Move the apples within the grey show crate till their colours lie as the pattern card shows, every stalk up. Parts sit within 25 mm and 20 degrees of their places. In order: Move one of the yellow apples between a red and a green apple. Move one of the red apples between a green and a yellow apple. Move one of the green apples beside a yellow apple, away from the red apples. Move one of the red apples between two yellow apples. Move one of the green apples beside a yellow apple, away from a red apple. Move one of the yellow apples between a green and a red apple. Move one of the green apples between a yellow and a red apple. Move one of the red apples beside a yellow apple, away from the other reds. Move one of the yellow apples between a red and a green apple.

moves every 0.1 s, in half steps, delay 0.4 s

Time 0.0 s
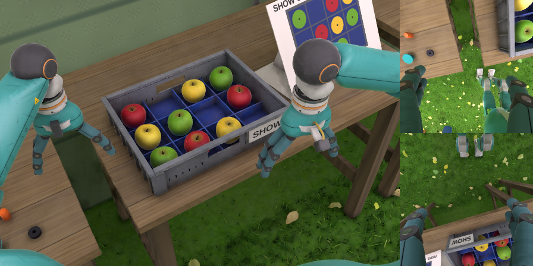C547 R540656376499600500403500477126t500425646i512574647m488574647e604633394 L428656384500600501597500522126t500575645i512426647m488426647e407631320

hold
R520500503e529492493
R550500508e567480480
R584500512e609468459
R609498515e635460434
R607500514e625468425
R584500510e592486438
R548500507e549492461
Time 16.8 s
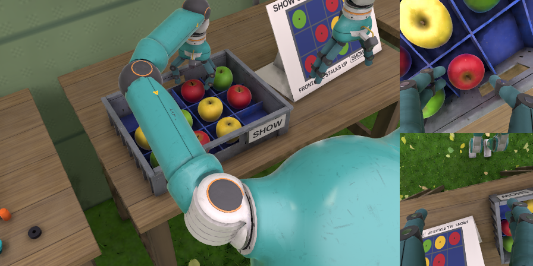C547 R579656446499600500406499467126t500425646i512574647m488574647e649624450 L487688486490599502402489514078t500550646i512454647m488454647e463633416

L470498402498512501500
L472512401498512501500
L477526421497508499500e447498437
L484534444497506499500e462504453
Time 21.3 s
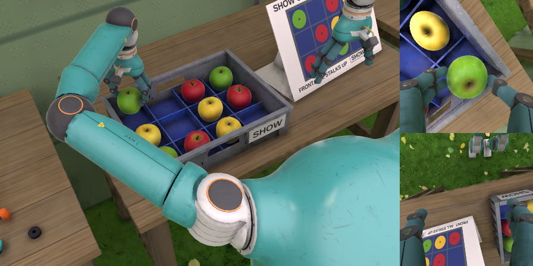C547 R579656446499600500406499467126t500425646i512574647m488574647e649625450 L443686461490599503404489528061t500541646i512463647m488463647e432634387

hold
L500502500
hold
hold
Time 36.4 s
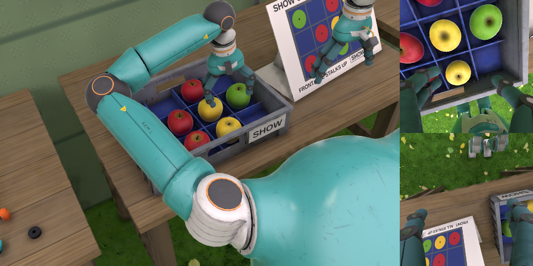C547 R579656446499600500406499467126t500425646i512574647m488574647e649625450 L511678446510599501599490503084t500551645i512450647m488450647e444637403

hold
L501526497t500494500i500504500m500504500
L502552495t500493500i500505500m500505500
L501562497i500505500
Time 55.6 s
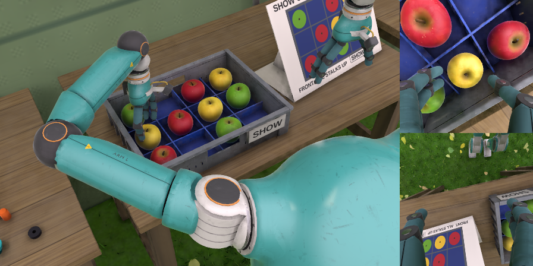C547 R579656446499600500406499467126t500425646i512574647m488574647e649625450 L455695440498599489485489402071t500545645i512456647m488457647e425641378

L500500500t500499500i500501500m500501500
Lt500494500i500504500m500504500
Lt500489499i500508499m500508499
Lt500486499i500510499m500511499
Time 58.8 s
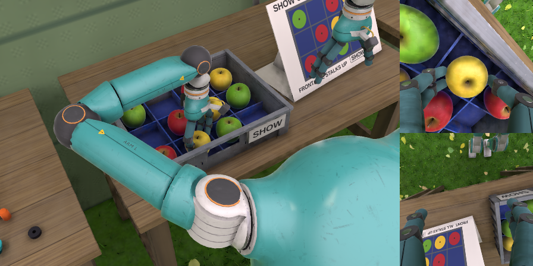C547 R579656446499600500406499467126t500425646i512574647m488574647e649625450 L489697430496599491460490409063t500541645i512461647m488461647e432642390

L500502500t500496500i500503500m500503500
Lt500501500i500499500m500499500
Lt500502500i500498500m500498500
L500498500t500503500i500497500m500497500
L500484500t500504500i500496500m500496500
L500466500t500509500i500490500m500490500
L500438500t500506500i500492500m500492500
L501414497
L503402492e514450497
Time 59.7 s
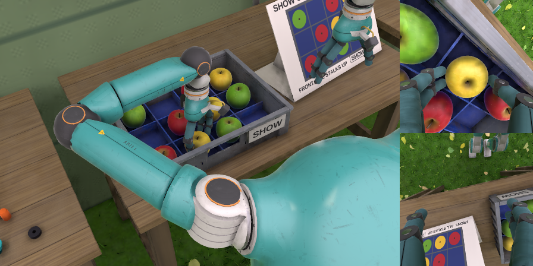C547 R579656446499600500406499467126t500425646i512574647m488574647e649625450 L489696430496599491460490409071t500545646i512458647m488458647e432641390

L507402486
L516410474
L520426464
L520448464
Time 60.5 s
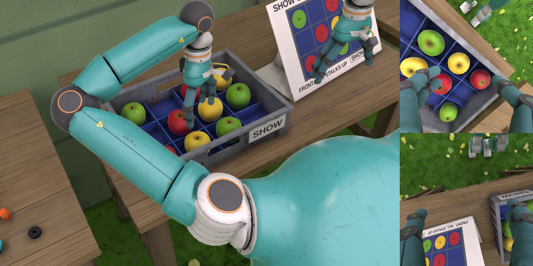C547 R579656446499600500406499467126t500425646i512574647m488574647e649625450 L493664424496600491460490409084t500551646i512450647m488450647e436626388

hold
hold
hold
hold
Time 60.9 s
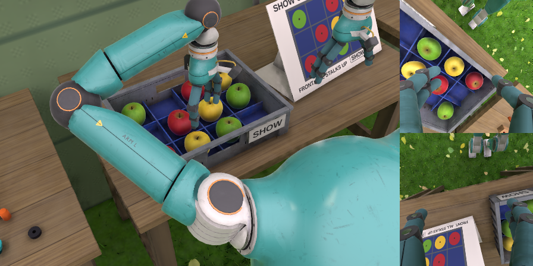C547 R579656446499600500406499467126t500425646i512574647m488574647e649625450 L495661420496599491460490409084t500551646i512450647m488450647e436625388

hold
hold
hold
hold
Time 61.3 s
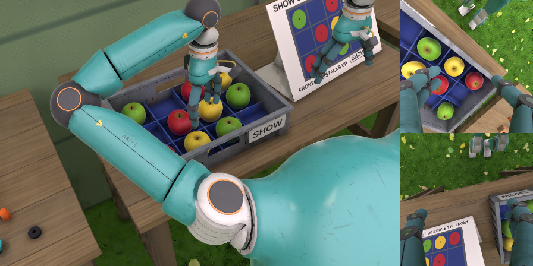C547 R579656446499600500406499467126t500425646i512574647m488574647e649625450 L495661420496599491460490409084t500551646i512450647m488450647e436625388

hold
hold
hold
hold
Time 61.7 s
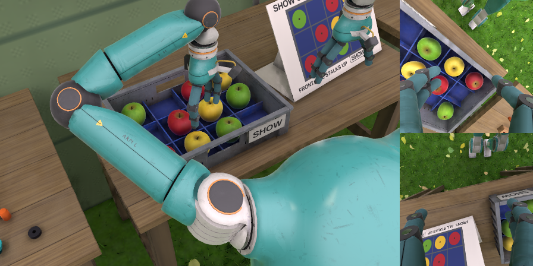C547 R579656446499600500406499467126t500425646i512574647m488574647e649625450 L495661420496599491460490409084t500551646i512450647m488450647e436625388

done
